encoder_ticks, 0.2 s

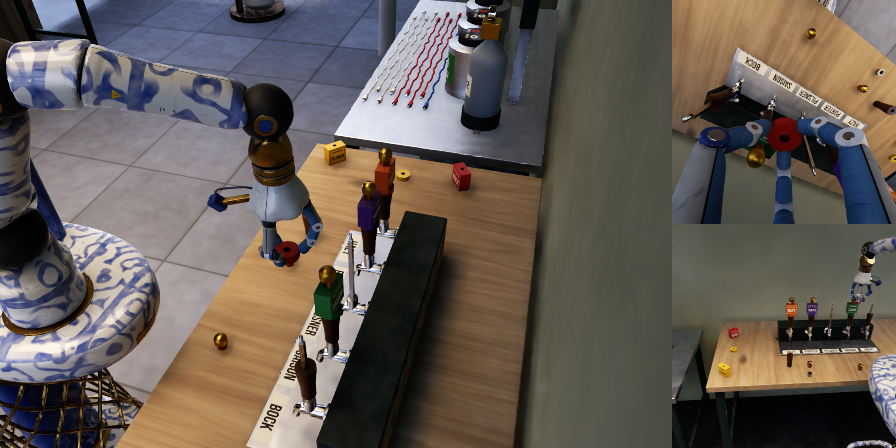R joints 12 22 35 92 -12 70 -65, 503 124 329, 1 2 -100, -1 100 2, 35, tips 0 -25 146, 22 13 146, -22 13 146. Torso joints 572. Base. Camera 816 -451 941, -28 70 -66, 94 33 -4
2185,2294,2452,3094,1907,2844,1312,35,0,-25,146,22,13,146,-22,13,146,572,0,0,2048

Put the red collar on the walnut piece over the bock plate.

2218,2310,2438,3032,1904,2891,1256,20,0,-18,144,13,9,143,-12,6,142,572,0,0,2048
